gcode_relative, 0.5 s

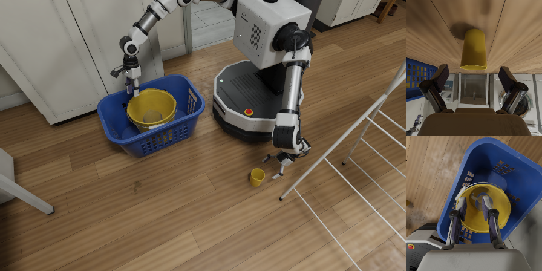R 733 -66 472, 22 17 -96, 49 -87 -4, 31. L 227 458 114, 70 -9 -70, 13 99 0, 96. Camera 825 841 1254, -28 -53 -80, -89 46 0

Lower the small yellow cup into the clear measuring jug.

T1 G91 G1 X0.0 Y0.1 Z0.0
T2 G91 G1 X44.1 Y-6.8 Z-46.5
